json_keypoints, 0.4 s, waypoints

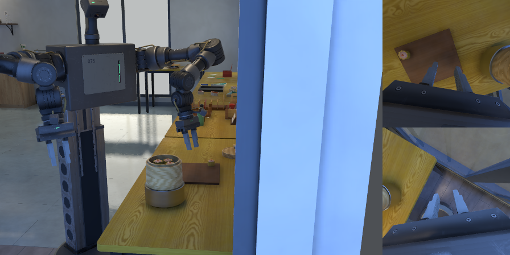R 461 -401 968, 29 -5 -95, -17 -99 0, 34. L 488 187 892, 26 3 -97, 12 -99 0, 41. Camera 1577 -948 1382, -67 70 -25, 72 69 0
{"right": {"points": [426.1, -394.9, 1082.3, 466.0, -374.6, 967.7, 456.7, -427.6, 967.8]}, "left": {"points": [457.2, 183.5, 1008.1, 491.7, 157.3, 892.1, 484.2, 217.4, 892.1]}}

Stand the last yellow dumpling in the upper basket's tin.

{"right": {"points": [425.9, -394.8, 1082.3, 465.9, -374.7, 967.8, 456.6, -427.6, 967.8]}, "left": {"points": [432.3, 340.6, 937.1, 457.0, 311.2, 819.5, 454.5, 371.8, 819.4]}}
